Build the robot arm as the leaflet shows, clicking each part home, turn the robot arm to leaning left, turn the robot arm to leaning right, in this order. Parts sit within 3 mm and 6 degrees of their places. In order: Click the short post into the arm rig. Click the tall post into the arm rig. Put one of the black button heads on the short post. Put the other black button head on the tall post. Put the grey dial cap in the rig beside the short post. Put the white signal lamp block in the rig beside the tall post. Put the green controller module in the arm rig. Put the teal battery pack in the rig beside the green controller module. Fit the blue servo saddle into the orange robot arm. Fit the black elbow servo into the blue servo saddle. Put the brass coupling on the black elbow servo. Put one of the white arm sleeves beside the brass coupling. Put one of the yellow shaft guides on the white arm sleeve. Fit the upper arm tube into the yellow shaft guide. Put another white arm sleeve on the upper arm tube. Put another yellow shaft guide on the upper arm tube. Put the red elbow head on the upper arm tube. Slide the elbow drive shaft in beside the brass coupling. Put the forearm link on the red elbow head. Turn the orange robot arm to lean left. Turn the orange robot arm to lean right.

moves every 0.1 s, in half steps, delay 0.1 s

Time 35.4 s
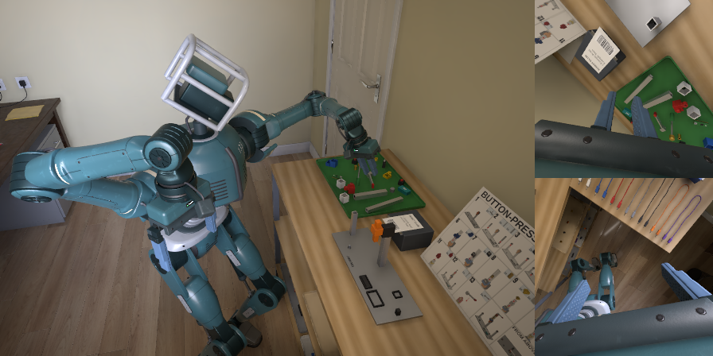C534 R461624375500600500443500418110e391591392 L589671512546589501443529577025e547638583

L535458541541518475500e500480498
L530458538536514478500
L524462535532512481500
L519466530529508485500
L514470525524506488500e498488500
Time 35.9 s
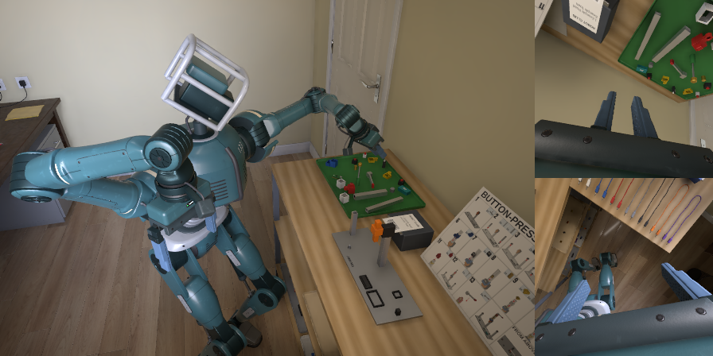C534 R461624375500600500443500418110e391590392 L597661522563575520458511590025e547635582

L511474520520504491500e498486498
L507478516516502493500
L506486511511502494500
L503492505
hold
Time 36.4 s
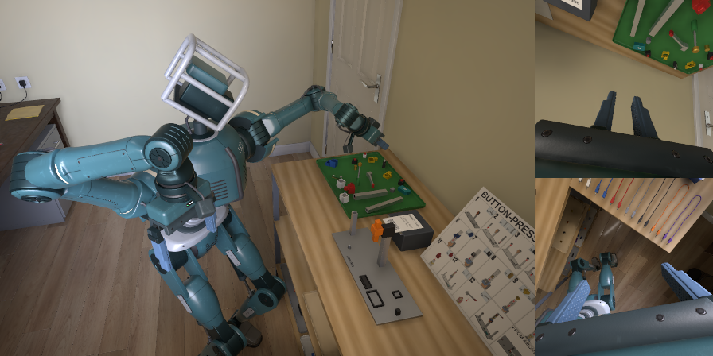C534 R461624375500600500443500418110e391590392 L599656526569567529461500592025e547633582

hold
hold
L500526500500500500508
L500554500
L500572500
L500582500
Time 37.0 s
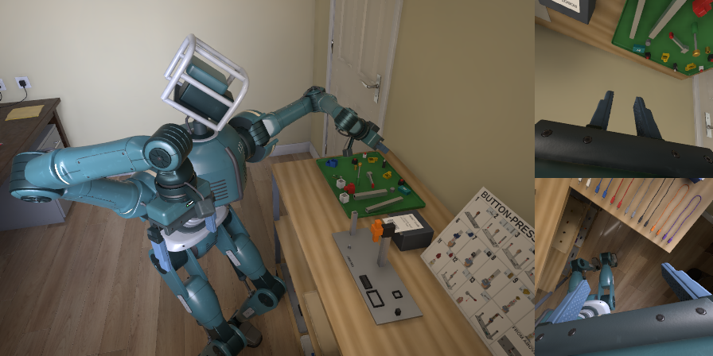C534 R461624375500600500443500418110e391590392 L599661526569567529461500592033e547634583

L500588500
L500592500
L498596500e506512491
L498598498
L500594498
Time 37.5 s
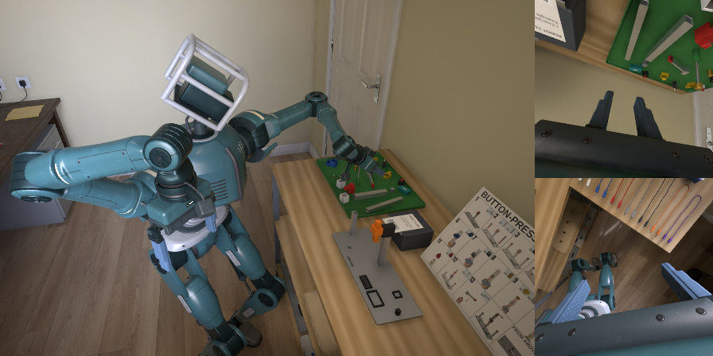C534 R461624375500600500443500418110e391590392 L599686526568567529461500592033e547639583

L500596500
L500588500
L498582500
L498568500
L500554500
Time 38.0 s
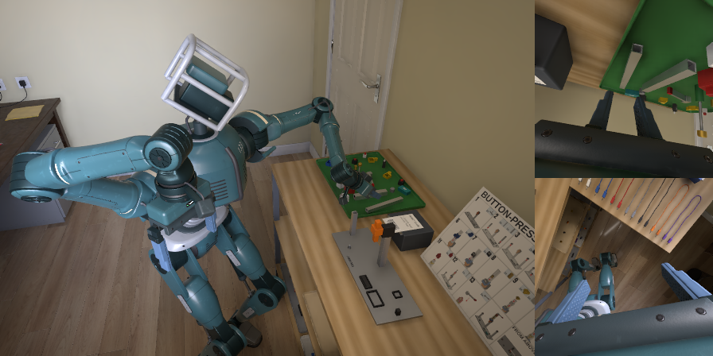C534 R461624375500600500443500418110e391590392 L599713526569566529461500592033e552645577

L500532498500500502500e511500486
hold
hold
L498500502
L502502502
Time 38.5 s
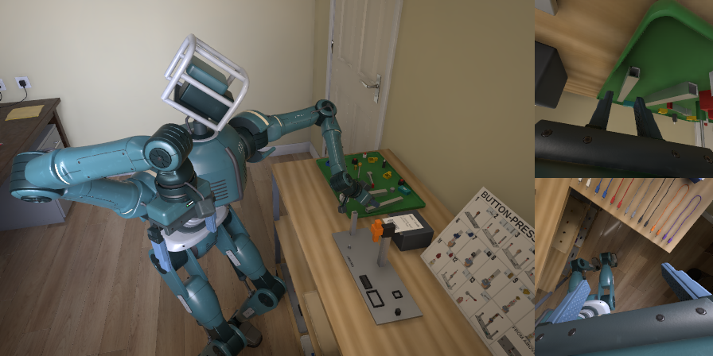C534 R461624375500600500443500418110e391590392 L599718526568567529461500592033e553645575

L514514511
L527526519
L529530517
L524526512
L519520507
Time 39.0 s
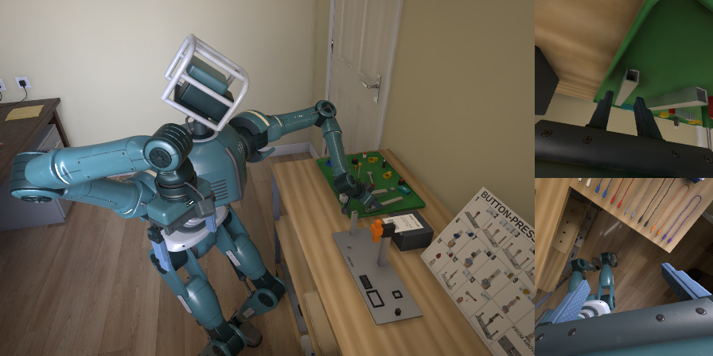C534 R461624375500600500443500418110e391590392 L604724529568567529461500592033e553646575

L513514506
L508508503
hold
hold
L500500500500500500467
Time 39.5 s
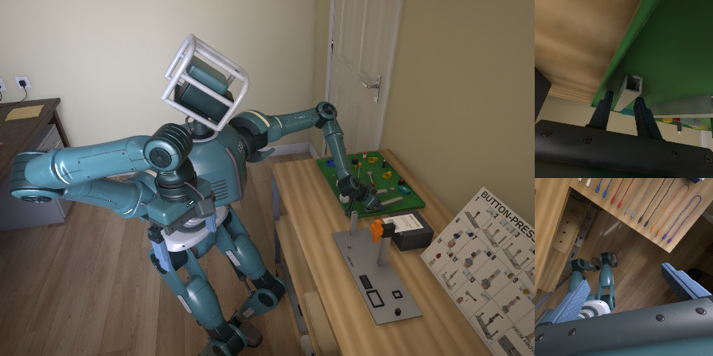C534 R461624375500600500443500418110e391590392 L607726531568567529461500592033e553647574

hold
hold
hold
hold
hold
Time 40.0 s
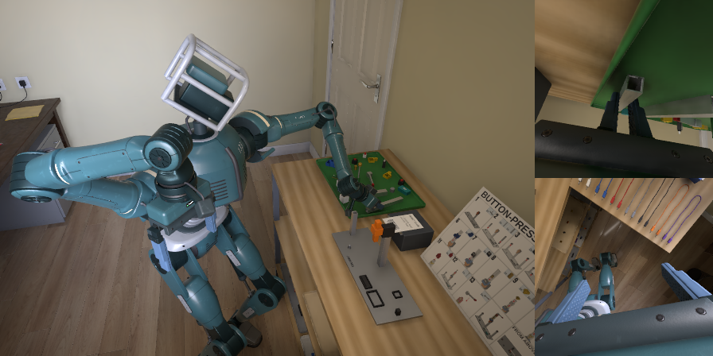C534 R461624375500600500443500418110e391590392 L607726531568567529461500592015e553647574

L500496500
L500480500
L500462500
L500452500
L500454500
L500472500
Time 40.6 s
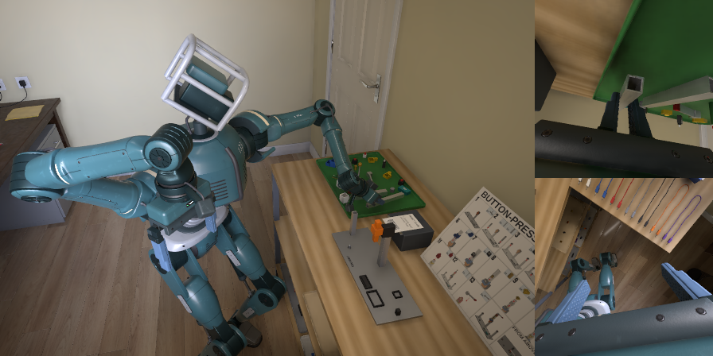C534 R461624375500600500443500418110e391590392 L607719530568567529461500592015e552645577

L500490500
hold
hold
L504478491499496506500
L508454479496490511500
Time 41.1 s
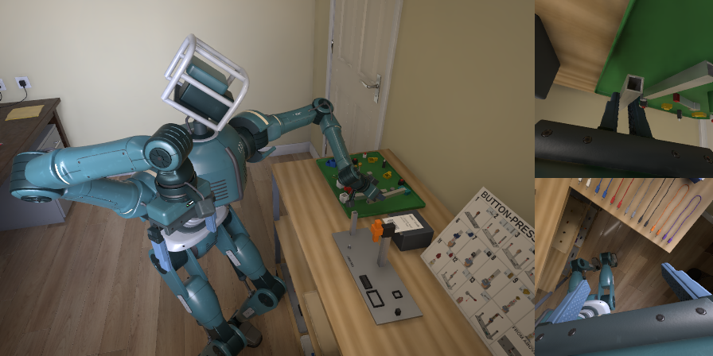C534 R461624375500600500443500418110e391590392 L607715530567568530460499592015e551645578

L510434469493486515500
L512420466493482517500
L513412462491480519500e518462467
L513412460489480518500
L516408458489480518500
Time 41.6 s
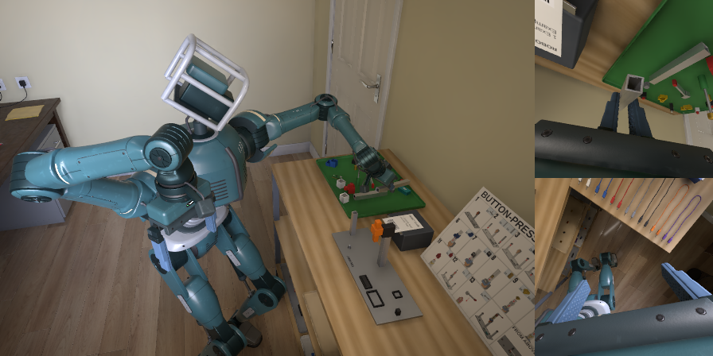C534 R461624375500600500443500418110e391590392 L610692520549581533445499584015e555636570

L513410460489480518500
L513410460487480518500
L512408455485480518500
L508412446485480518500
L499422439485480516500
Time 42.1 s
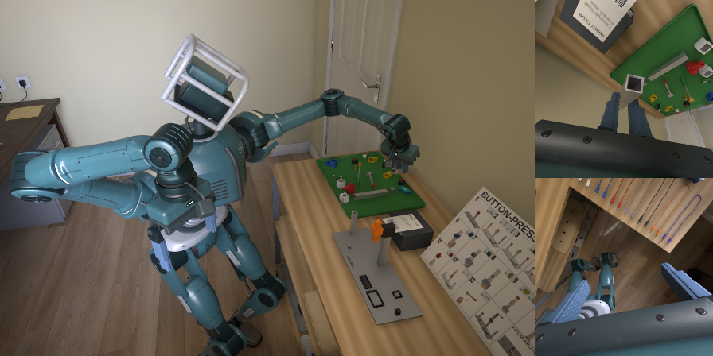C534 R461624375500600500443500418110e391590392 L613670509530591529432499573015e559628559

L487436425483480515500
L475452414481480515500e505470426
L464468406481478515500e496464430
L458480403481478515500e495474436
L454486402479478515500e498490443
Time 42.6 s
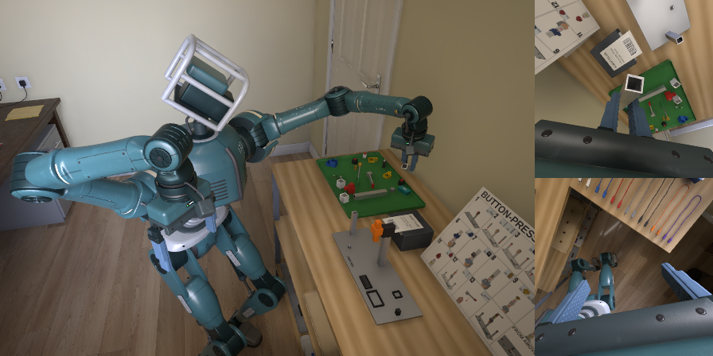C534 R461624374500600500443500418110e392591392 L607656486511598517419499558015e561619539

L453490400477478512500e497498447
L453492400477478512500e495498450
L453492400477478512500e494500452
L455490400476480510500
L453490400476478510500
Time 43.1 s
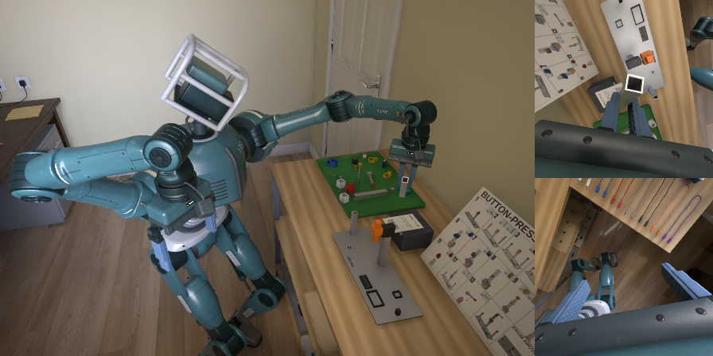C534 R461624375500600500443500418110e392590392 L595653459497600497408499540015e560617524

L453490402474478508500
L453490400474478508500
L457494401475480506500
L459504399475478506500
L474526406475478504500
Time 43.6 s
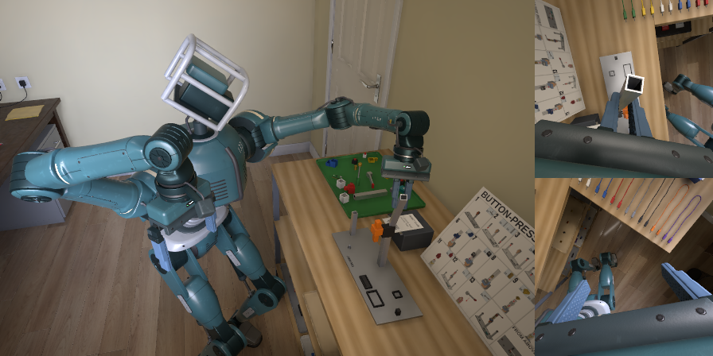C534 R461624375500600500443500418110e391590392 L582651431493596473402499520015e558619513

L490550417475480504500
L509574437475480502500
L523588453473480501500
L532592467474480499500
L536596472476480498500
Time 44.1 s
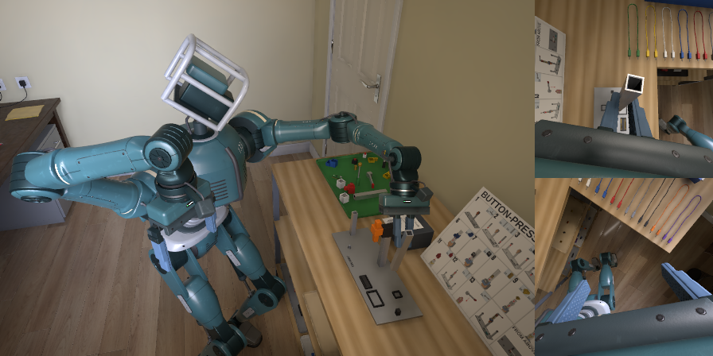C534 R461624375500600500443500418110e391590392 L583668412498587450400498500015e560629509

L535592474478480498500
L533588475478480498500
L528570483480486496500
L521552487487490496500
L511528494494494497500
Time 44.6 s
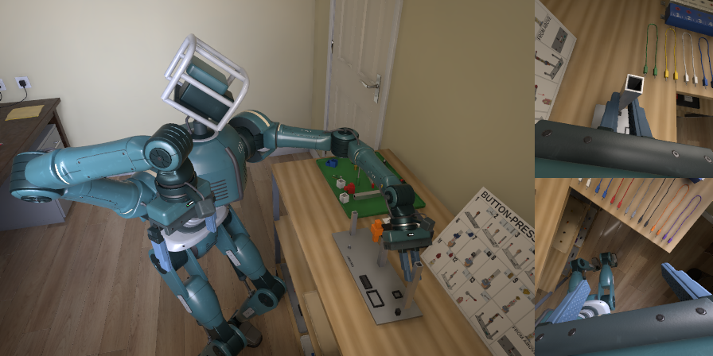C534 R461624375500600500443500418110e391590392 L591690406509576435401499484015e562644512

hold
hold
L502500502
L499500504
L490502510
L481506517
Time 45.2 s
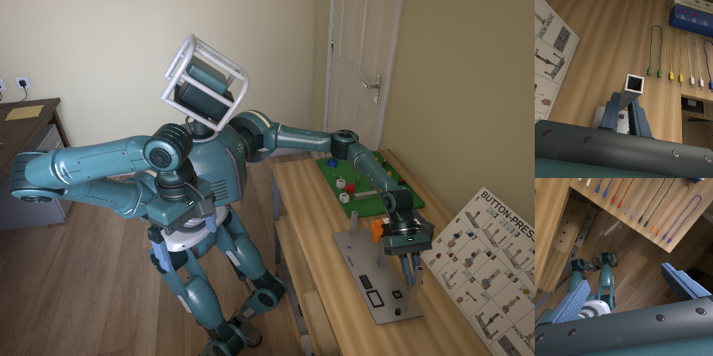C534 R461624375500600500443500418110e391590392 L592692405511575434402499482015e562646512

L478510518
L483512517498500502500
L490508508
L497506504
L498504500502500500500
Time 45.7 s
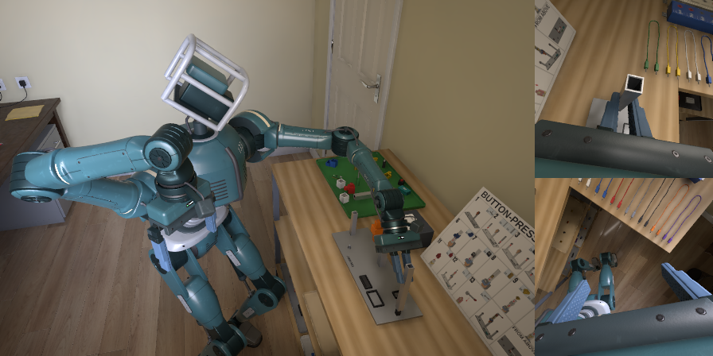C534 R461624375500600500443500418110e391590392 L588695409511574434402499482015e563646518

hold
hold
hold
L500500498
L499500496498498498500
L498502498
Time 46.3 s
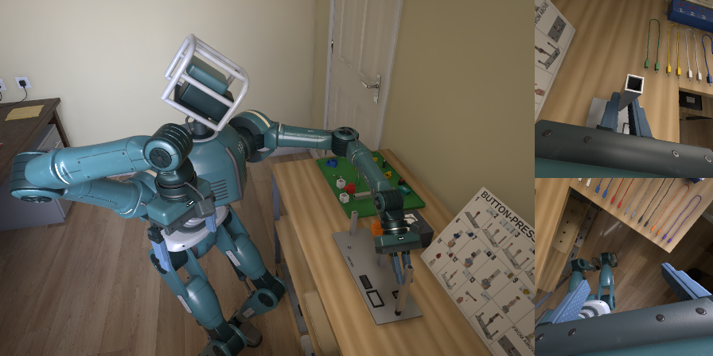C534 R461624375500600500443500418110e391590392 L587695409511574434402499482015e563646518

L500504500
L502508500
L500510500
hold
hold
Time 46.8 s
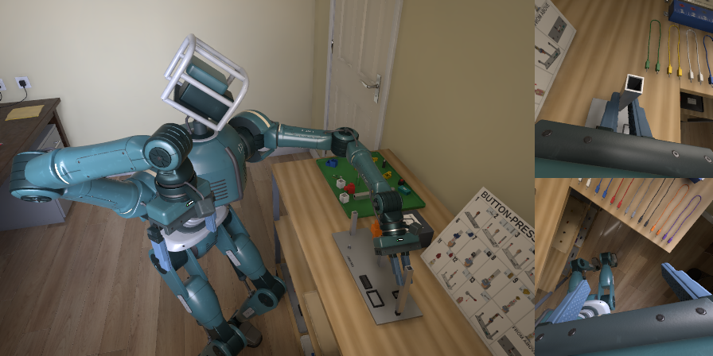C534 R461624375500600500443500418110e391590392 L587696409512574434402499481015e563647517

hold
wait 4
L502498500
hold
hold
hold
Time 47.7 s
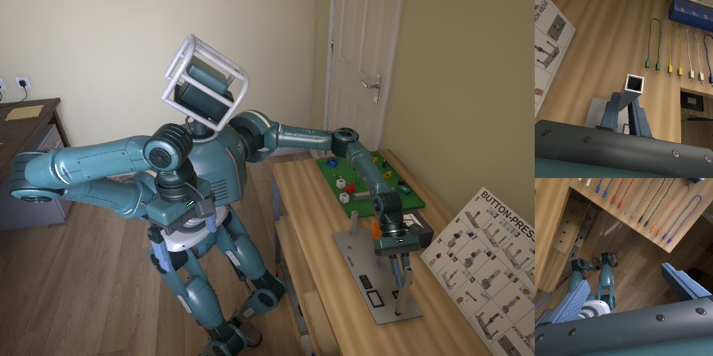C534 R461624375500600500443500418110e391590392 L587697409512574434402499481015e563647517

L500504500
L500512500
L500516500
L502518500
L500520500
L500522498502500500500
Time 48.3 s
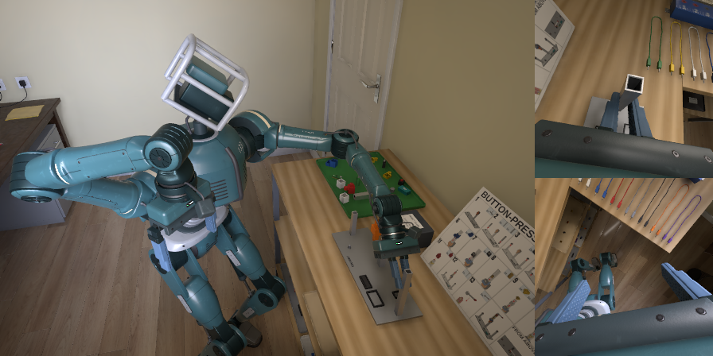C534 R461624375500600500443500418110e391590392 L587700409512574434402499481015e563649517

L500526498504500501500
L500534498
hold
L502534500504500501500
hold
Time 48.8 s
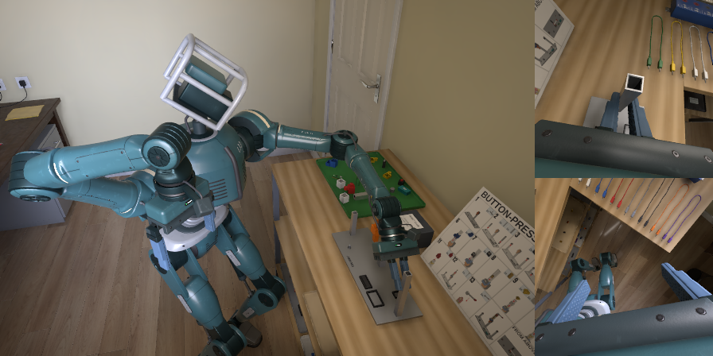C534 R461623375500600500443500418110e391590392 L587701409512574434402500481015e563649517

hold
L502536500506500501500
L500540498
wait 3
L502522500506500501500
L502504502504500501500
L502498502502500500500
L502496500
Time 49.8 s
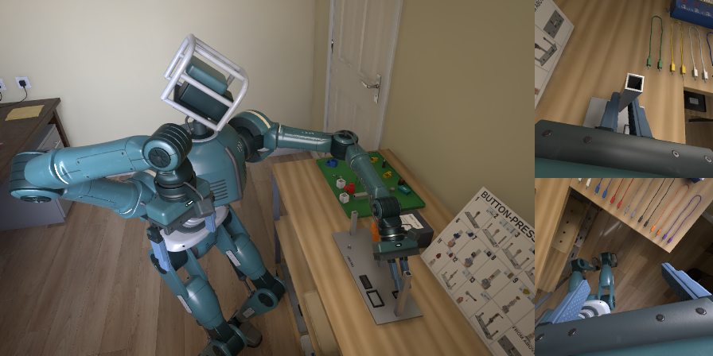C534 R461624375500600500443500418110e391591392 L587701409512573433402500481015e563649517

hold
hold
hold
L502496500502500500510
hold
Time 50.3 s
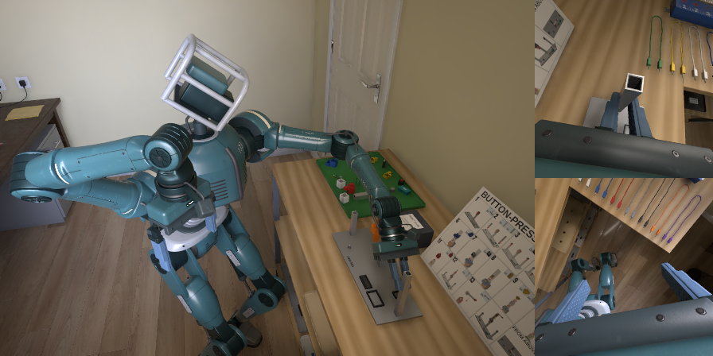C534 R461624375500600500443500418110e392590392 L587700409512574433402500481020e563649517

hold
hold
L497494508
L495482519498500500500
L494468531
